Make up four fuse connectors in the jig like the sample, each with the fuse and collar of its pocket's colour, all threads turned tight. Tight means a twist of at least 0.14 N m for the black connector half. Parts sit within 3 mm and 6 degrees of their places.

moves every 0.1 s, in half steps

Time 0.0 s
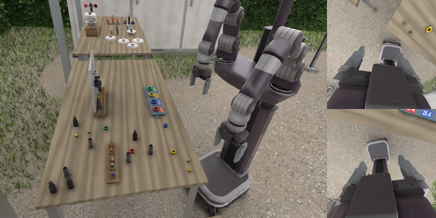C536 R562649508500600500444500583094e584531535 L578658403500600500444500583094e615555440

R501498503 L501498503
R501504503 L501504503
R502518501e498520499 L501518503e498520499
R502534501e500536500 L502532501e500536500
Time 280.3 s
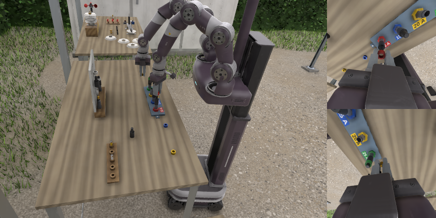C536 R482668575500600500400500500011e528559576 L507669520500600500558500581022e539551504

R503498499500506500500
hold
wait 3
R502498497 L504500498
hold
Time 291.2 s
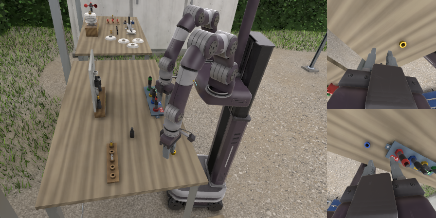C536 R516671499500600501427499569047e546561536 L522684419500600500558500581032e542562441

R531540410497516501500
R524558435497518501500
R515570462497518501500
R508562486498516499500
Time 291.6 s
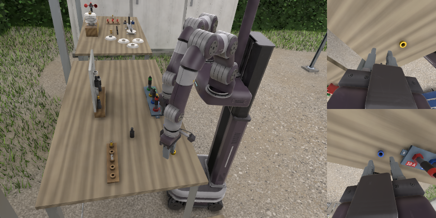C536 R520684486500600501437499577047e546572525 L522684419500600500558500581032e542562441

R504546498498516499500
R502530504497516501500
R502516504499514502500
R502506501499510502500
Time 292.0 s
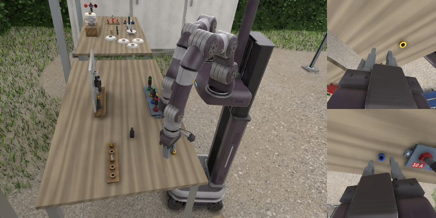C536 R520689486500600500445500584047e545578522 L522684419500600500558500581032e542562441

hold
hold
hold
R503516502
R503534502
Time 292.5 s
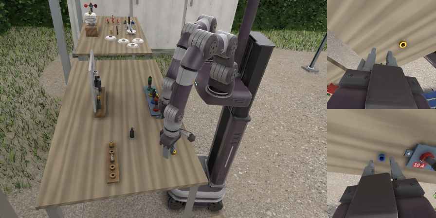C536 R520691486500600500446500584047e545579522 L522684419500600500558500581032e542562441

R503544502
R503542502
R503528502
R502510501500500500460 L498496503
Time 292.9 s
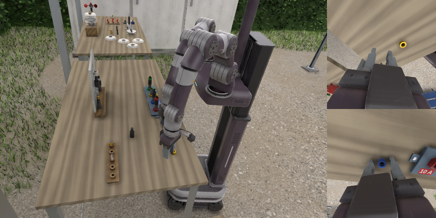C536 R521699486500600500446500584047e544586520 L522684419500600500558500581032e542562441

R502500501500500500460 L486496508
R501498503498500499462 L469496514
R501498503 L446498522
R501494503 L428498528
